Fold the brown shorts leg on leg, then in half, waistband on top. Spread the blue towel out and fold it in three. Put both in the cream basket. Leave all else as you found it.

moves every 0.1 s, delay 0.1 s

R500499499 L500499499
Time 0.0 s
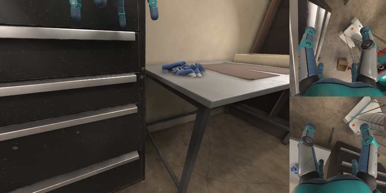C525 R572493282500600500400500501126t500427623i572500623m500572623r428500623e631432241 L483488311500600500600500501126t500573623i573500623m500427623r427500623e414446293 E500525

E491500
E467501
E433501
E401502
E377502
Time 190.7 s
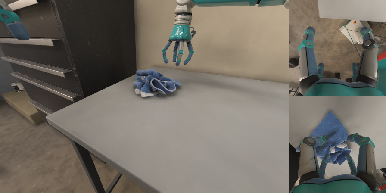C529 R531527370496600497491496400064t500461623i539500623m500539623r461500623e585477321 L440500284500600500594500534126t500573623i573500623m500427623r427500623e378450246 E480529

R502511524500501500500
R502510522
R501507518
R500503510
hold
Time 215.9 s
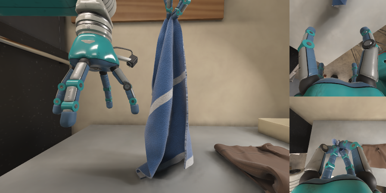C503 R518445336484575564567556451005t500496620i513500622m500514624r496500627e589428275 L474510302501600499600499501126t500571623i571500624m500429623r429500624e402461291 E500503

L502500512498495492500t500492500i490500499m500511499r510500499
L502500514498494491500t500494500i490500499m500511499r511500499
L501500515497494490500t500495500i489500500m500512500r511500500
L501500516497493489500t500495500i495500500m500506500r505500500
L502500517497493489500t500494500i495500500m500505500r506500500
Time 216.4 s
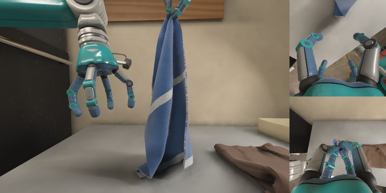C503 R518445336484575564567556451005t500496620i514500622m500514624r496500627e589428275 L475511310517598496598483512094t500555623i553500623m500448623r448500623e397466291 E500503

L502500517497492489500t500493500i496500500m500503500
L502500518497492488500t500497500i488500499m500512499r512500499
L502500519497492487500t500501500i498500500m500501500r501500500
L502500519497492487500t500501500i499500500m500501500r501500500
L502500519497491488500t500498500i503500500m500496500r496500500
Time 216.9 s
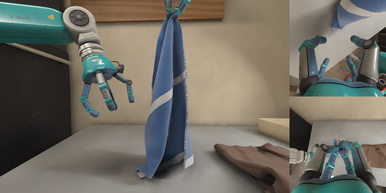C503 R518445336484575564567556451005t500496620i513500622m500514624r496500627e589428275 L477511320540591494589463527078t500549623i544500623m500458623r457500623e392473290 E500503

L502501519497491488500t500497500i502500500m500497500r498500500
L503500519497492487500
L503500519497492487500
L503500519497492487500
L502501518497492488500
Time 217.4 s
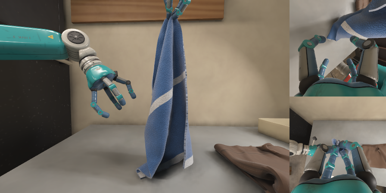C503 R518445336484575564567556451005t500496620i514500622m500514624r496500627e589428275 L479512331562579497572445543080t500547623i546500623m500453623r454500623e389482289 E500503

L502501517497492489500
L503500516497492489500
L503500516497493489500
L502500515497493490500
L502500513498494491500
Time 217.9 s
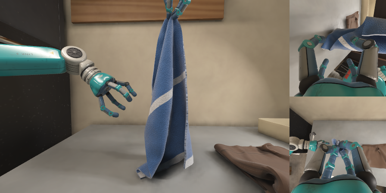C503 R518445336484575564567556451005t500496620i514500622m500514624r496500627e589428275 L480512342577563503551435556081t500547623i546500623m500453623r454500623e389490289 E500503

L502500512498495491500
L502500510498495492500
L501499509499495494500
L501499505499497497500
hold
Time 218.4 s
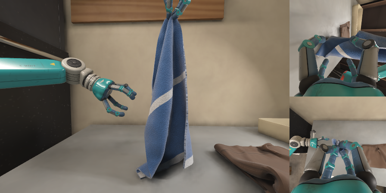C503 R518445336484575564567556451005t500496620i514500622m500514624r496500627e589428275 L481513349586551509535430563081t500547623i547500623m500453623r454500623e390496288 E500503

hold
hold
hold
hold
hold
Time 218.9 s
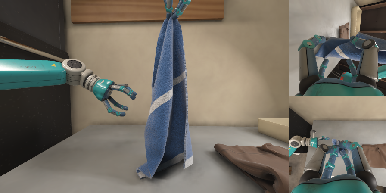C503 R518445336484575564567556451005t500496620i514500622m500514624r496500627e589428275 L481513349586550510533431564081t500547623i547500623m500453623r454500623e390496288 E500503

L500498498
hold
hold
hold
L503492499
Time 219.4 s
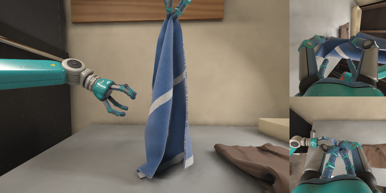C503 R518445336484575564567556451005t500496620i514500622m500514624r496500627e589428275 L481512349586550510534431564081t500547623i547500623m500453623r454500623e390496288 E500503

L506485499
L508481498
L509480498
L508480499
L507483499
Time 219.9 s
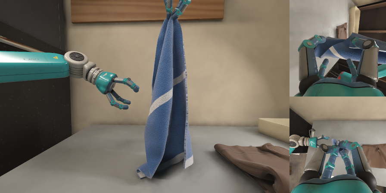C503 R518445336484575564567556451005t500496620i514500622m500514624r496500627e589428275 L484505349586550509534431564081t500547623i547500623m500453623r454500623e392492290 E500503

L504490499
L501496499
hold
hold
L502498497500499496500t500496500i496500500m500504500r504500500
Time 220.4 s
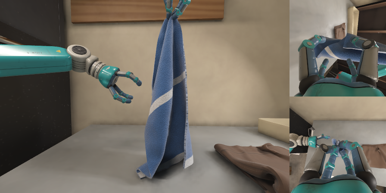C503 R518445336484575564567556451005t500496620i513500622m500514624r496500627e589428275 L486501349586550509534431564081t500547623i547500623m500453623r454500623e393490291 E500503

L503498496500497492500t500488500i488500500m500512500r512500500
L504499495499495490500t500488500i488500500m500512500r512500500
L505498493499495489500t500489500i489500500m500511500r511500500
L506499492499495487500t500493498i490500498m500510498r510500498
L507499493499494486500t500497500i497500500m500502500r502500500
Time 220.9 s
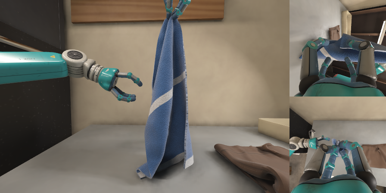C503 R518445336484575564567556451005t500496620i514500622m500514624r496500627e589428275 L488501347591538514520427566057t500535623i536500623m500464623r465500623e390495289 E500503

L507499493499493486500t500493498i491500498m500508498r509500498
L507498492499494487500t500486496i481500494m500519494r519500494
L506497492499494487500t500498500i496500500m500503500r504500500
L506498493499495488500t500506502i507500502m500494502r493500502
L506499494499496490500m500489504
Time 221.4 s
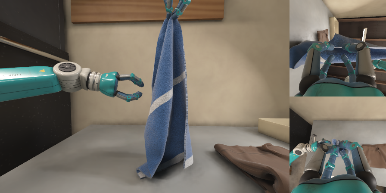C503 R518445336484575564567556451005t500496620i514500622m500514624r496500627e589428275 L492500344596514525493427568030t500523620i520500620m500479619r480500619e387506284 E500503

L505499495499496492500r492500502
L502498497500498495500
hold
hold
hold
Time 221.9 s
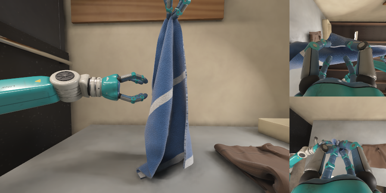C503 R518445336484575564567556451005t500496620i514500622m500514624r496500627e589428275 L494500343595502530480429568050t500532623i531500623m500469623r469500623e387512282 E500503

L504499500
L508498502
L510498503
L511497504
L512497505
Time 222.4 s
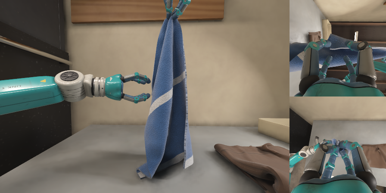C503 R518445336484575564567556451005t500496620i513500622m500514624r496500627e589428275 L497500344595502530480429568050t500532623i531500623m500469623r469500623e389512284 E500503

L513498505
L513498505
L512498504
L510497503
L508497503
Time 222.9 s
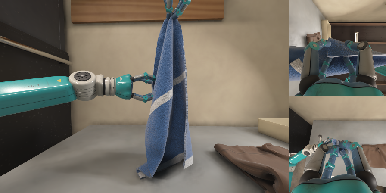C503 R518445336484575564567556451005t500496620i513500622m500514624r496500627e589428275 L504499347595502530481429568050t500532623i531500623m500469623r469500623e396511288 E500503

hold
L502499499
hold
hold
hold
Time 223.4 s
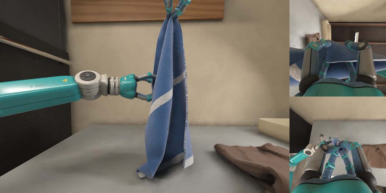C503 R518445336484575564567556451005t500496620i514500622m500514624r496500627e589428275 L506499348595502530481429568050t500532623i531500623m500469623r469500623e398510289 E500503

hold
hold
hold
hold
hold
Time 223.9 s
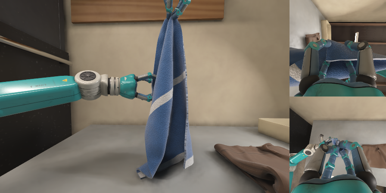C503 R518445336484575564567556451005t500496620i513500622m500514624r496500627e589428275 L506499348595502530481429568050t500532623i531500623m500469623r469500623e398510289 E500503

Lt500498500i498500500m500503500r503500500
Lt500495500i496500500m500505500r505500500
Li496500500m500505500r505500500
Lt500495500i496500500m500505500r505500500
Lt500495500i496500500m500505500r505500500
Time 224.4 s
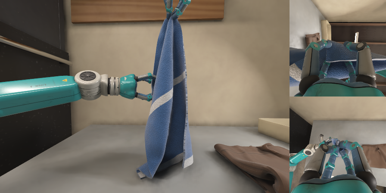C503 R518445336484575564567556451005t500496620i514500622m500514624r496500627e589428275 L506499348595502530481429568042t500528623i529500623m500472623r472500623e398510289 E500503

Lt500495500i496500500m500505500r505500500
Lt500495500i496500500m500505500r505500500
Lt500495500i496500500m500505500r505500500
Lt500495500i496500500m500505500r505500500
Lt500495500i496500500m500505500r505500500
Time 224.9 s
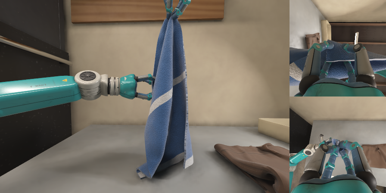C503 R518445336484575564567556451005t500496620i514500622m500514624r496500627e589428275 L506499348595502530481429568028t500520623i523500623m500479623r479500623e398510289 E500503

Lt500495500i495500500m500506500r505500500
Lt500495500i495500500m500506500r505500500
Lt500495500i495500500m500506500r506500500
Lt500495500i495500500m500506500r506500500
Lt500495500i495500500m500506500r506500500
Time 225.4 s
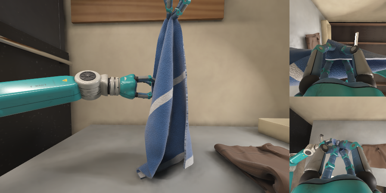C503 R518445336484575564567556451005t500496620i514500622m500514624r496500627e589428275 L506499348595502530481429568013t500513623i517500623m500487624r486500624e398510289 E500503

Lt500495500i495500500m500506499r506500499
Lt500494499i495500500m500507499r507500499
Lt500493499i494500500m500507500r508500499
Lt500498499i494500500m500509501r509500499
Li492500499r504500498
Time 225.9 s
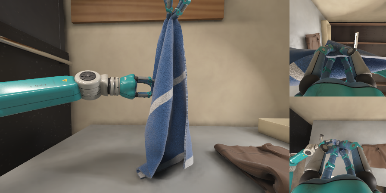C503 R518445336484575564567556451005t500496620i513500622m500514624r496500627e589428275 L506499348595502530481429568005t500510625i513500625m500491625r489500625e398510289 E500503

Li490500498m500504497
Li488500500
Lt500493497i485500497m500511495r511500495
Lt500483490i476500482m500528485r525500485
Lt500475483i464500467m500541472r535500473
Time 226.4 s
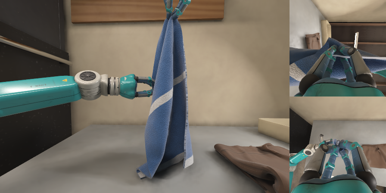C503 R518445336484575564567556451005t500496620i513500622m500514624r496500627e589428275 L506499348595502530480429568006t500511625i510500629m500491627r490500625e398510289 E500503

Lt500472479i460500459m500546463r539500466
Li462500462
Li462500464
hold
hold
Lm500543463
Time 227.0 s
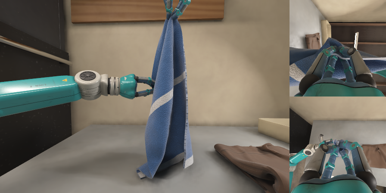C503 R518445336484575564567556451005t500496620i513500622m500514624r496500627e589428275 L506499348595502530480429568001t500510624i508500626m500495627r492500624e398510289 E500503

hold
hold
hold
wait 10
R501497500 L496496501501499502500
R502496502501500500500 L492493502502498504500
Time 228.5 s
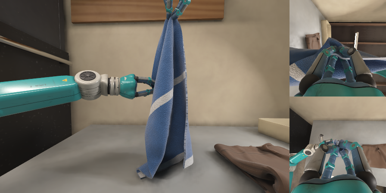C503 R518445336484575564567556451005t500496620i513500622m500514624r496500627e589428275 L506499348595502530480429568001t500510624i508500626m500495627r492500624e398510289 E500503

R502496503502499500500 L490490502504499505500
R502496504 L490490503504499506500
R503496504502500501500 L489489504504498507500
R503496504 L489488504504498507500
R504496504502499500500m500463470 L489486503504499508500
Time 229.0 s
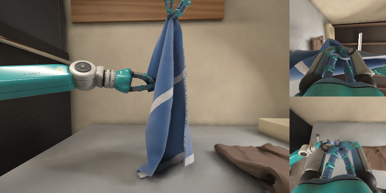C503 R519444338483573566567558453005t500496620i513500622m500514624r496500627e590428275 L501495350594510533486424563001t500510624i508500626m500495627r492500624e393500289 E500503

R504495505502499500500 L488485503505499509500
R504495505502499500500 L488484504505498509500e493471499
R503495505502499501500 L488483504505498509500e492470497
R504495506502500501500 L488482504506498509500
R505495507502500500500 L488482505506498510500
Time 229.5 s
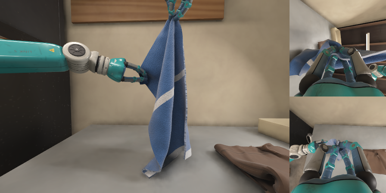C503 R521442342481571568567560456005t500496620i513500622m500514624r496500627e591429275 L494488353590522538497417556001t500509624i508500626m500495627r493500624e389485289 E500503

R504495507503499500500 L488480505506498510500
R504495506 L489479504506498510500
R504495506502499501500 L490478504506497510500
R504494506503499501500 L490478504506497511500
R505494507503499500500 L490478504506498511500
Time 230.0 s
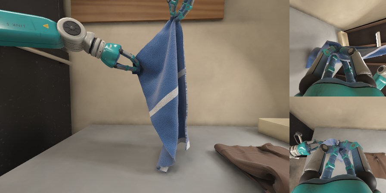C503 R523440346480568570567562459005t500496620i513500622m500514624r496500627e592430276 L488478356583534545511412547001t500509624i508500626m500495627r493500624e388472287 E500503

R505494507503499500500 L491477504506498511500
R504495507 L491477504507497511500
R504495506502499501500 L492476504507497511500
R504494506503499501500 L492476504506498510500
R505494507503499501500 L493476504506498510500
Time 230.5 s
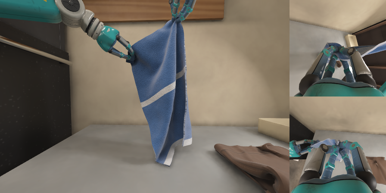C503 R525438351478565573567564463005t500496620i513500622m500514624r496500627e593431276 L482466359572544553527411537001t500509624i508500626m500495627r493500624e390460285 E500503

R505495507502499500500 L494476503506498511500
R504495506502499500500 L495475503506498511500
R504494506503499501500 L495476503506498510500
R504494506 L496476502506498510500
R504495506502500500500 L497476502506497509500
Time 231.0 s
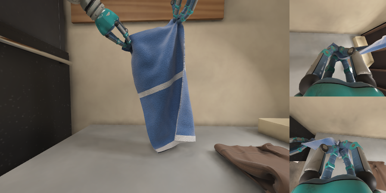C503 R528436355476561575567567467005t500496620i513500622m500514624r496500627e594433277 L478454361561551561543415529001t500509624i508500626m500495627r493500624e395451284 E500503

R504496506503499500500 L497477502506497509500
R504496505 L497478502505498509500
R504495505502500501500 L498478502505498509500
R503495505502500501500 L499479501505498508500
R503495504502499500500 L500480501505499507500
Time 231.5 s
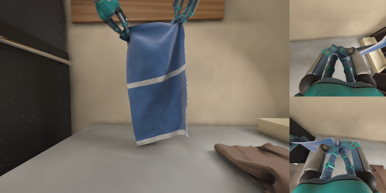C503 R530434359475558577567568470005t500496620i513500622m500514624r496500627e594434277 L476442363548555568556421524001t500509624i508500626m500495627r493500624e401443283 E500503

R503496504502499500500 L500481501504499507500
R503496504 L500483501504498507500
R503496503501500500500 L500484501504498506500
R501497502 L501485500503499505500
R501498501501500500500 L500491499
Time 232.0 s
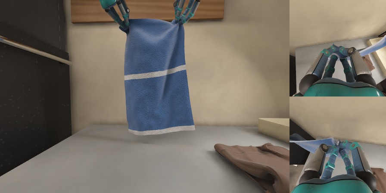C503 R531433362474556579567569472005t500496620i513500622m500514624r496500627e594434278 L476433364539555574565427520001t500509624i508500626m500495627r493500624e408437282 E500503

hold
hold
hold
hold
hold
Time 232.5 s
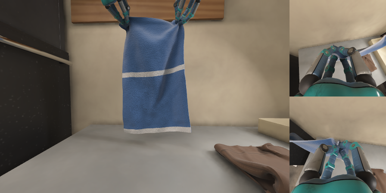C503 R532433362474556579567570473005t500496620i513500622m500514624r496500627e594434278 L476431364538555574567428519001t500509624i508500626m500495627r493500624e409436281 E500503

R500498498
R501498498
hold
hold
R500498498
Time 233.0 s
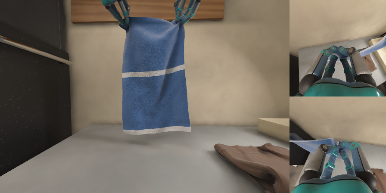C503 R532433362474556579567570473005t500496620i513500622m500514624r496500627e595434278 L476431364538555574567428519001t500510624i508500626m500495627r493500624e409436281 E500503

hold
hold
hold
hold
hold
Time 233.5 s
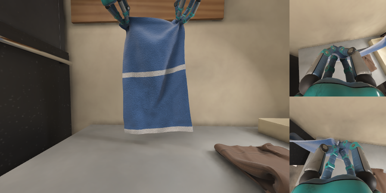C503 R532432362474556579567570473005t500496620i513500622m500514624r496500627e595434278 L476431364538555574567428519001t500510624i508500626m500495627r493500624e409436281 E500503

hold
hold
hold
hold
hold
